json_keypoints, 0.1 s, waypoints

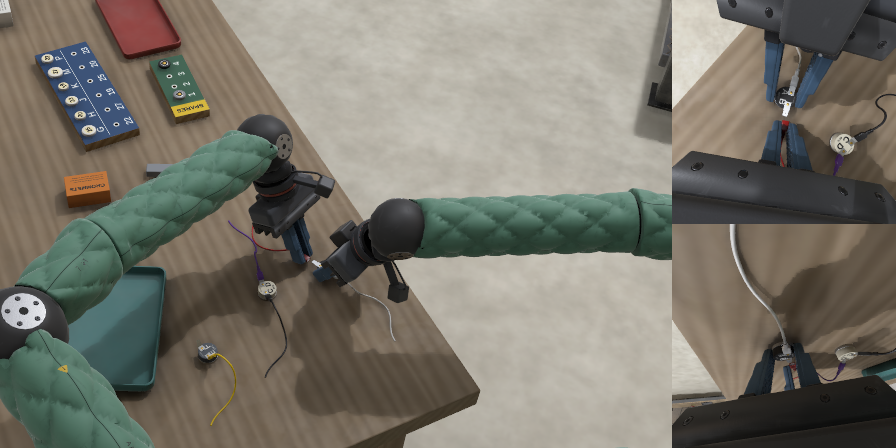R 775 -4 19, 43 32 -85, -59 81 0, 28. L 812 31 22, -33 -24 -91, -59 81 0, 9. Camera -223 392 1347, 61 -25 -75, -29 -95 7
{"right": {"points": [723.6, -41.9, 120.2, 789.3, -23.3, 18.7, 760.8, 15.7, 18.9]}, "left": {"points": [851.2, 59.6, 132.1, 803.2, 42.8, 22.4, 820.2, 19.4, 22.4]}}

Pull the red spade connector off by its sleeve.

{"right": {"points": [724.0, -41.9, 118.8, 794.7, -31.3, 16.6, 754.3, 23.8, 17.2]}, "left": {"points": [851.0, 60.0, 136.1, 805.7, 39.4, 26.4, 817.7, 23.2, 26.4]}}
